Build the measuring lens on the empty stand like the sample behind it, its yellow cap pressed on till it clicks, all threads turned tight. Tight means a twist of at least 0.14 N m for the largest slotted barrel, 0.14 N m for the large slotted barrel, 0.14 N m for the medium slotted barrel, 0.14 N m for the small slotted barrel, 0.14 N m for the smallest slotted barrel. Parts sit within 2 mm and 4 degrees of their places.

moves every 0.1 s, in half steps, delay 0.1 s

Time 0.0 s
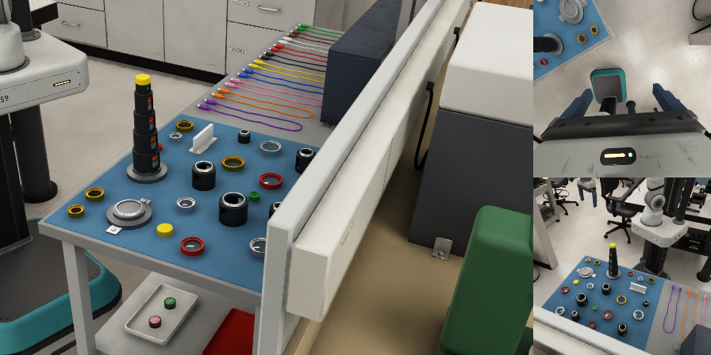C532 R375609508500600501431501427110e349518591

hold
B503500500
B512500500
B524500500
B534500500
B541500499
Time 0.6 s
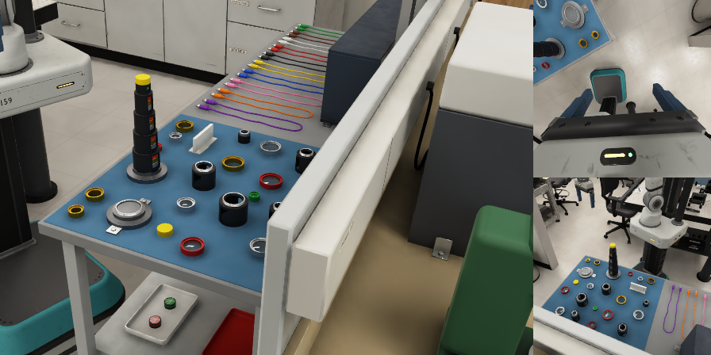C532 R379609504501600500431501427110e352517587

B544500499
B543500499
B539500499
B531500499
B520500499
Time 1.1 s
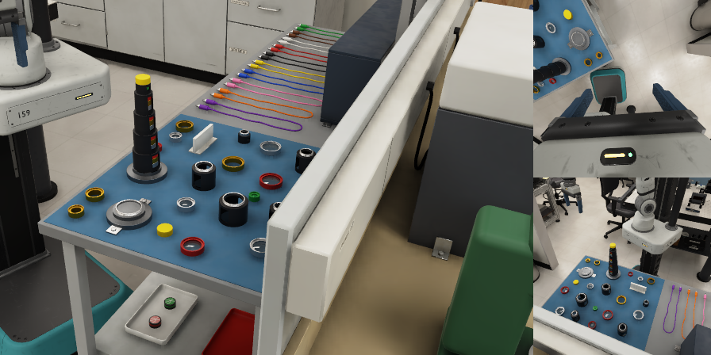C532 R394609489500600501431501427110e367518573

hold
hold
hold
hold
R510498506500500500460 B500500500
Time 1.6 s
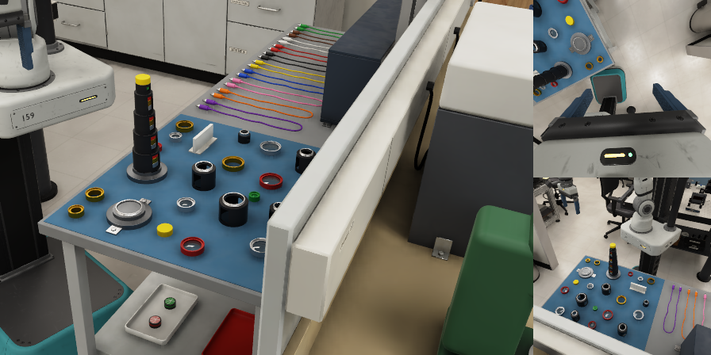C532 R397609487500600501431501427110e371518570

R520498516498500500460
R542506530498500502460
R560520544
R576532555502500500465
R584538561
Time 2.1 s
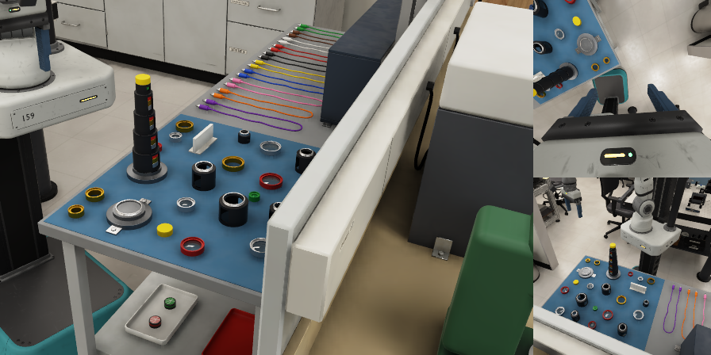C532 R406611494499600500431499428087e372517572

R588542563500502498500
R588546563
R588546563
R588548563
R588548563
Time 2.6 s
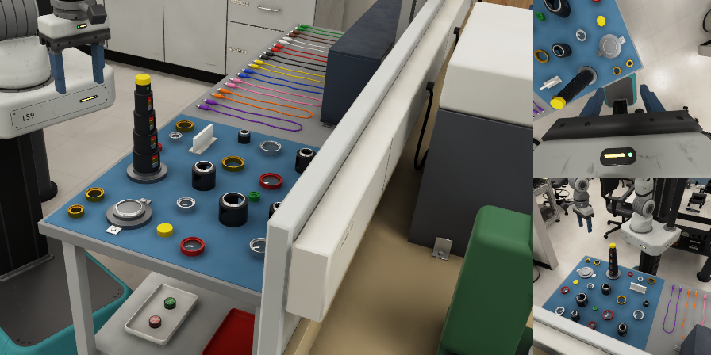C532 R425621509500600500430499428065e377517574

R589548565502502498500
R588548563
R588548563500502498500
R588548563
R586550563
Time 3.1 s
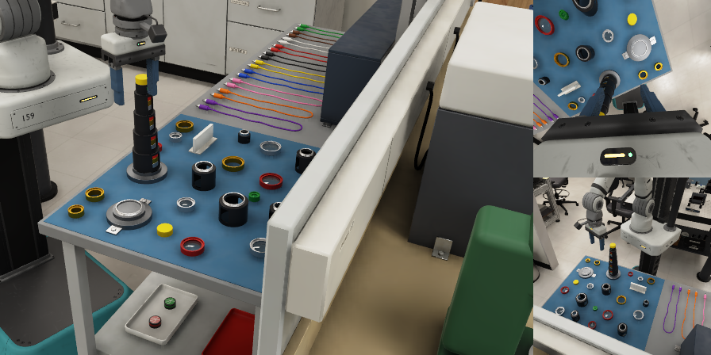C532 R448634528500600500429499429065e388520573

R588550561502502498500
R588550561
R588550561
R586550563500502500500
R586552563
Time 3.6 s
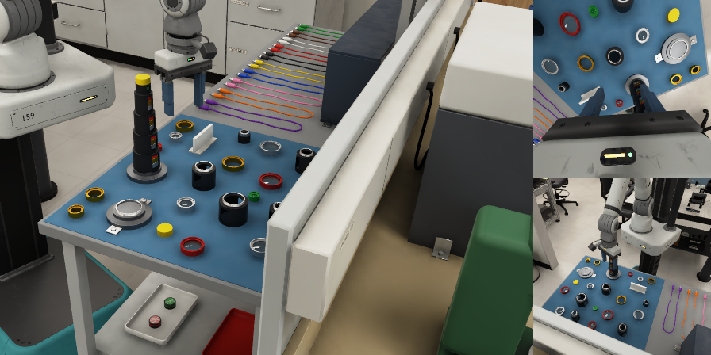C532 R469647544500600500429500430065e404525572

R586552561
R586552561
R586552561500502498500
R586552561
R584554561
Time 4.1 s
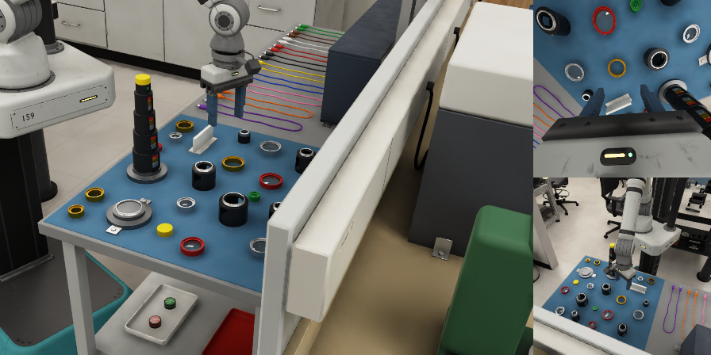C532 R490660561499600500428499431065e424536576

R584554561
R582554561502502498500
R578552555
R566550547
R550542536
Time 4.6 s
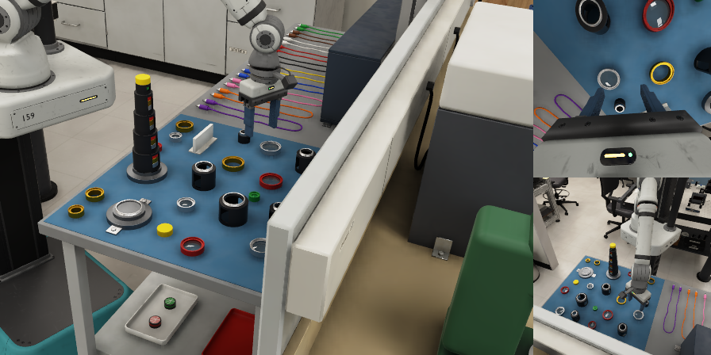C532 R510674576499600500427500432065e441551583

R532530526
R516520512
R506514504
hold
hold
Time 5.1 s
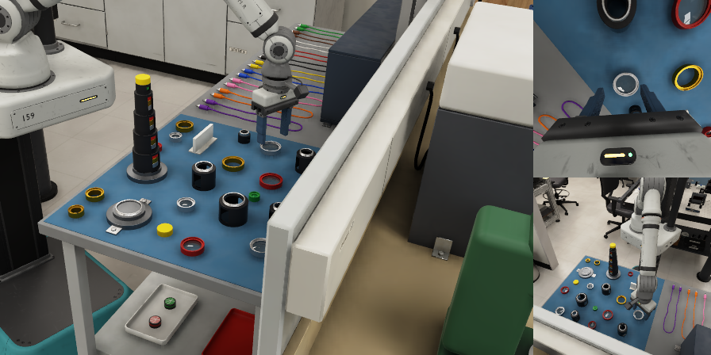C532 R516680581500600500427500432065e447559585

hold
R500500500
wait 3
R496508496
R494518490
R492526490
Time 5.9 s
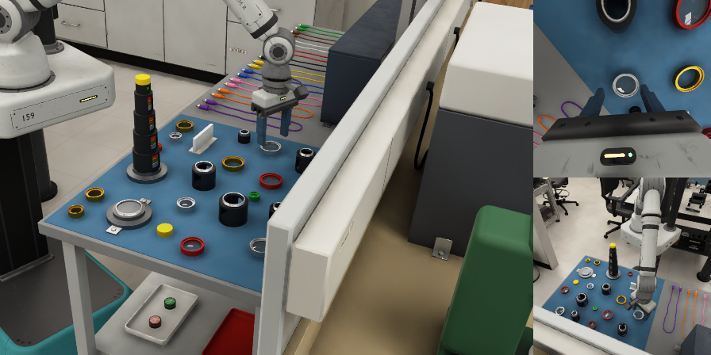C532 R516681581500600500427500432065e447560585

R496526494
R498522498
R500516500
hold
hold
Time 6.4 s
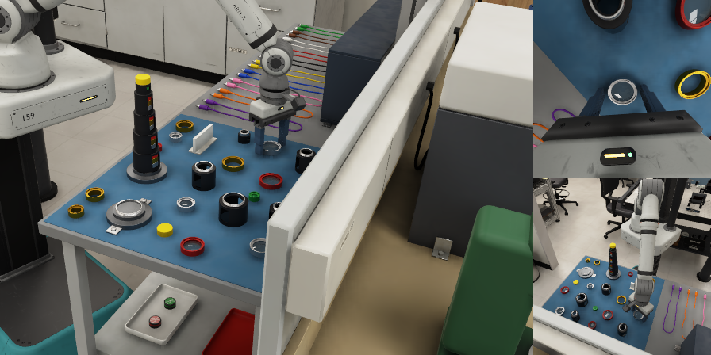C532 R515687579500600500427500432065e449563584

hold
R500500500500500500475
hold
hold
hold
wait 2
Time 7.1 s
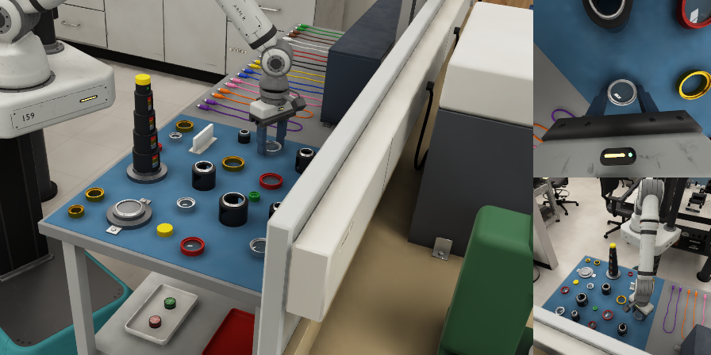C532 R515687579500600500427500432051e449563584

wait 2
R498484494
R496468484
R488454458
R477450432
R465454410
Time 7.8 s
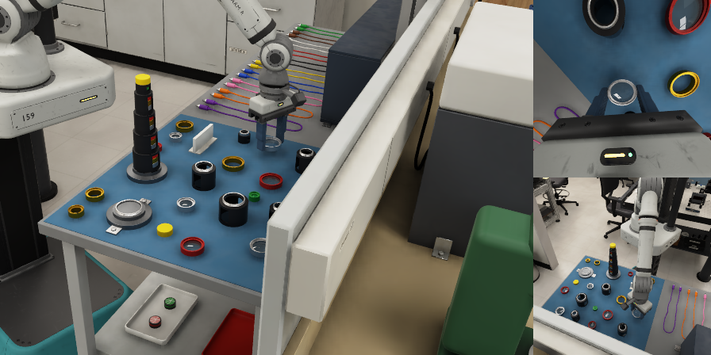C532 R514682576500600500427500432051e447559582

R455460400
R447466396
R441472398
R433476403
R427480407
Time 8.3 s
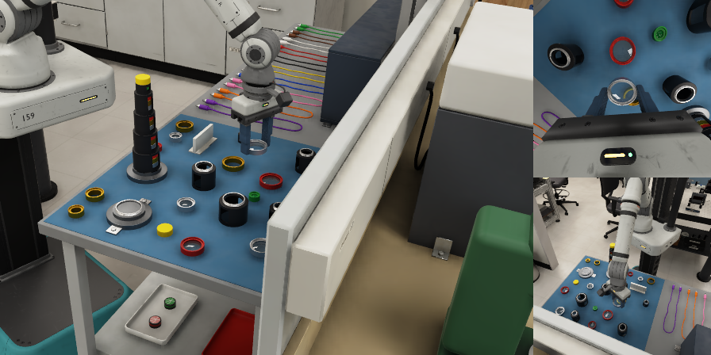C532 R505673554500600501427501432051e438551570

R421486409
R417490413
R413494419
R407496425498500502500
R403500429
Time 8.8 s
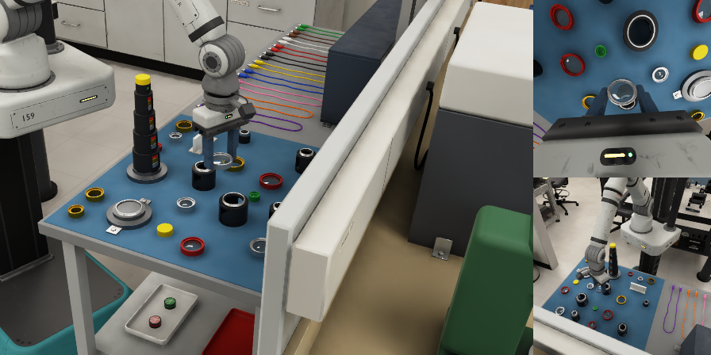C532 R485669528501600501427501432051e427545558

R399504435
R396508441
R394512449
R398518459
R408520467
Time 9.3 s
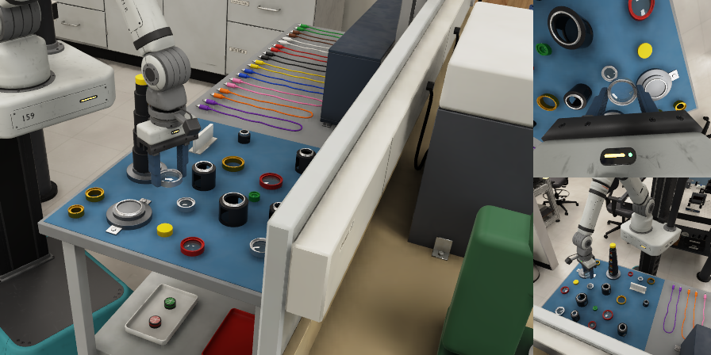C532 R460671511500600500427500432051e415540549

R428520479
R452520488
R476518494
R490514498
hold
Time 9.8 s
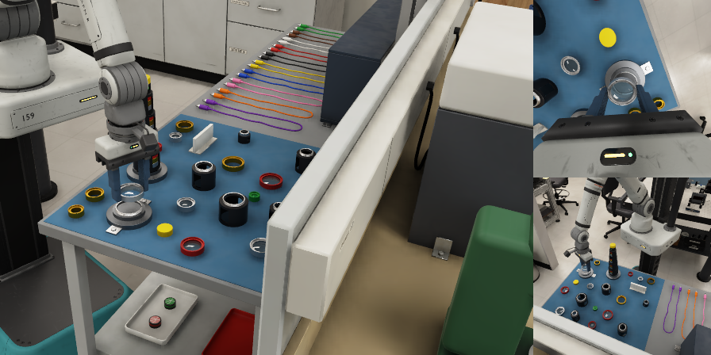C532 R445676505500600500427500432051e409540543

hold
hold
R500500500
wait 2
R498510496
R498518492
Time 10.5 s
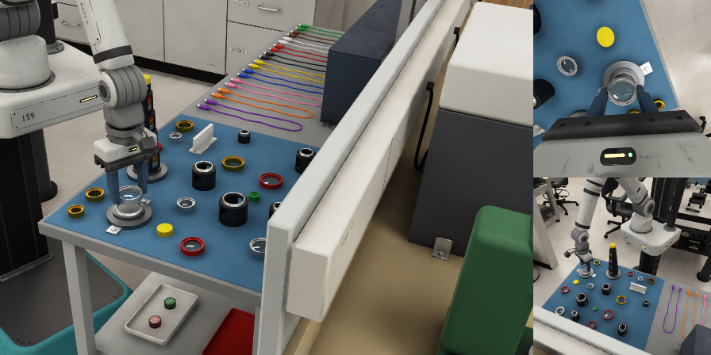C532 R444677505500600500427500432051e409541542

R498522494
R498518498
R498512502
R500508500
hold
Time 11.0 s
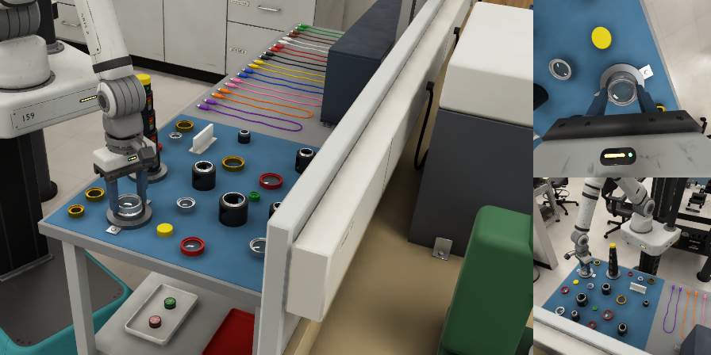C532 R444681504500600500427500432051e411543540

hold
hold
R500502500500500500510
hold
hold
hold
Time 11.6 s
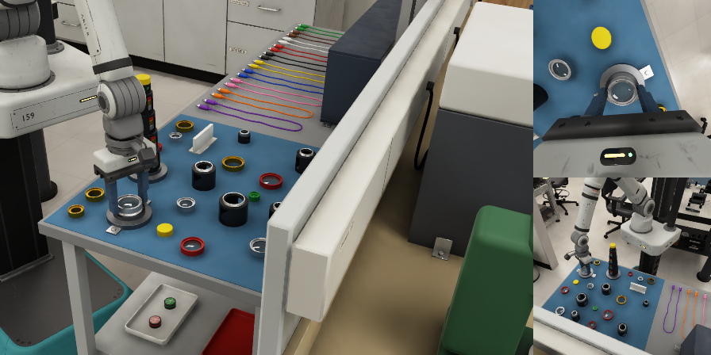C532 R444682504500600500427500432059e411544539

hold
hold
R500492500500500500504
R500478500
R508468502
R526466504
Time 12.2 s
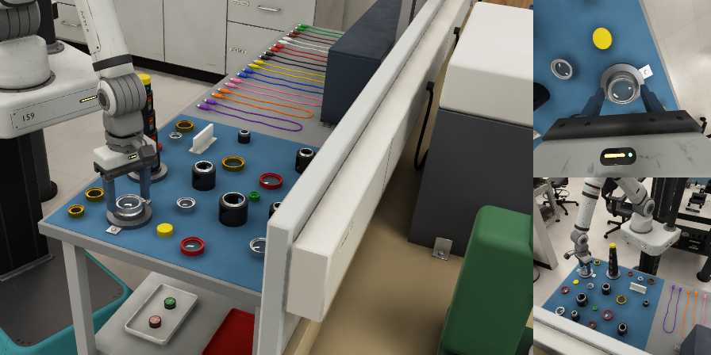C532 R444679504500600500427500432065e411543540

R552466508
R576466515
R592466527
R600470537
R598476549
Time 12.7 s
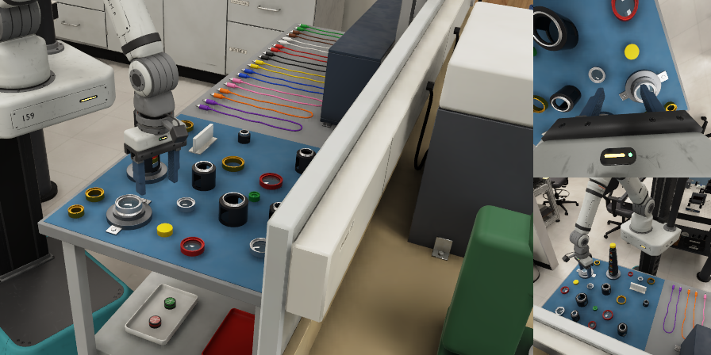C532 R460671509500600500427500432065e414541547

R594484559
R589488569
R583494577
R575500585
R565508592500502498500
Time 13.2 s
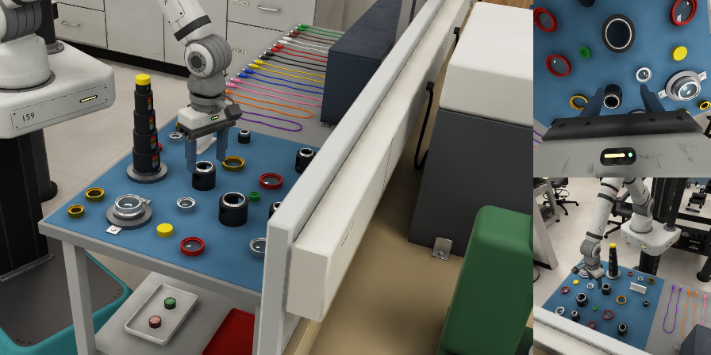C532 R482667526499600500427499432065e424543557

R553516598
R543524602
R533532598
R521540588
R511542566
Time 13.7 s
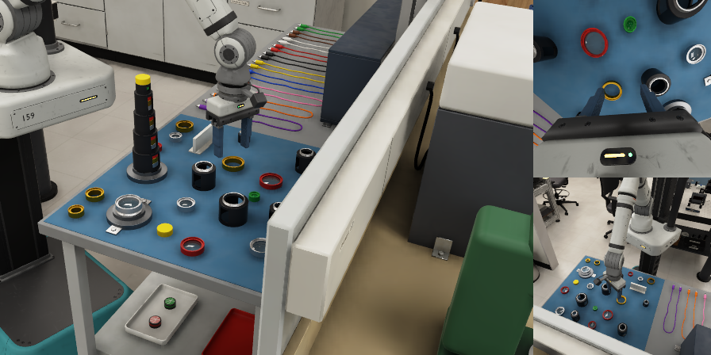C532 R493673551500600499426499432065e432545569

R504536542
R502528520
R500520508
R500510502
hold
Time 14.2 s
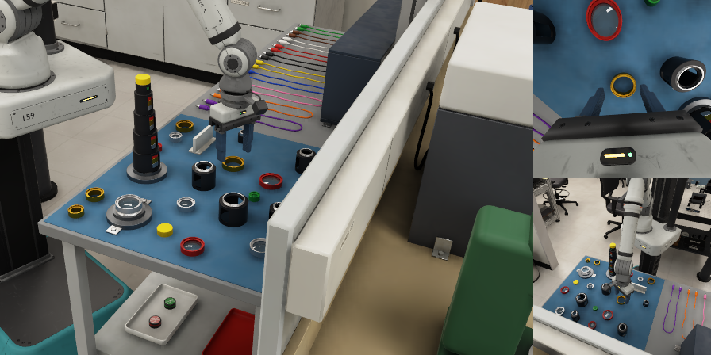C532 R494681559500600500426500433065e437549573

hold
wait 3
R498508498
R498518496
R496526496
R498524496
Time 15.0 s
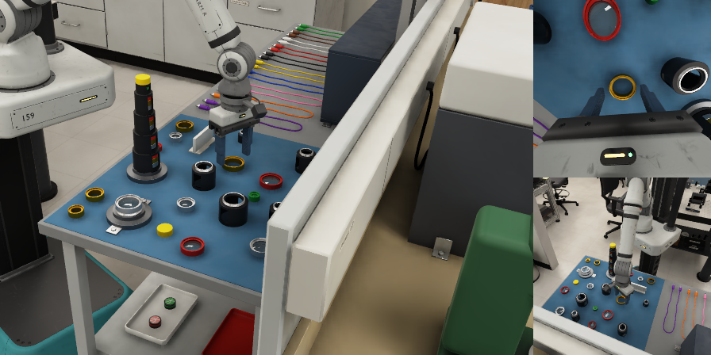C532 R493683558500600500426500432065e438550572

R500518498
R500514500
hold
hold
hold
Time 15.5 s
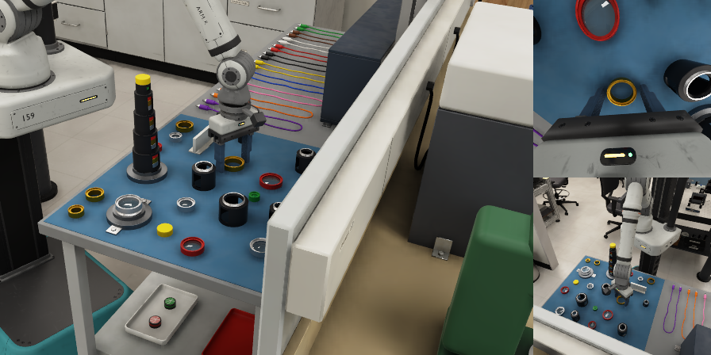C532 R493687558500600500426500432065e440553571

R500498500500500500475
hold
hold
R500500500
hold
hold
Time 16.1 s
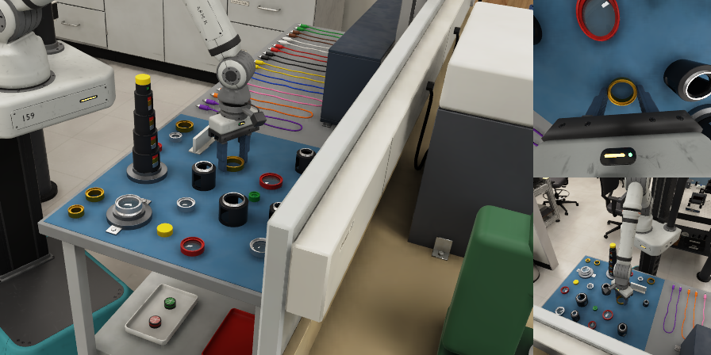C532 R493687558500600500426500432051e440553572

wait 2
R500484498
R500464492
R498444470
R492434446
R483438418
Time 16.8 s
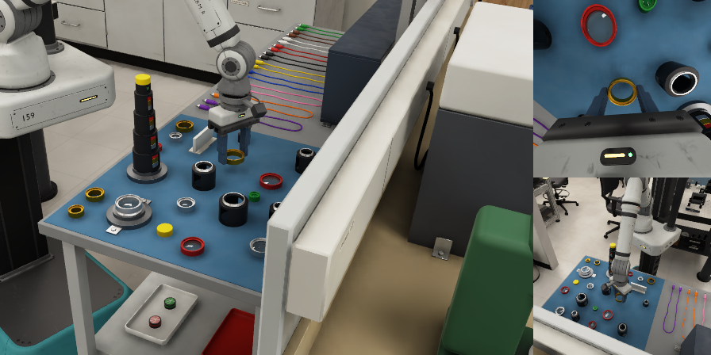C532 R493679554500600500426500432051e437550571

R471450402
R459466394
R449476396
R435484402
R425490409
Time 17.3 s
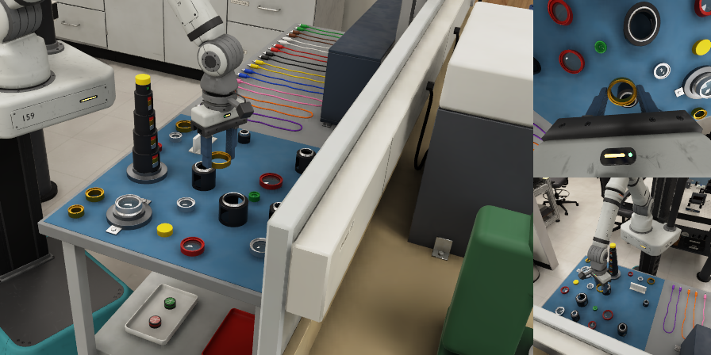C532 R485669530500600500426500432051e428545560

R415496417
R407500427500500502500
R400504439
R396506449
R396512463
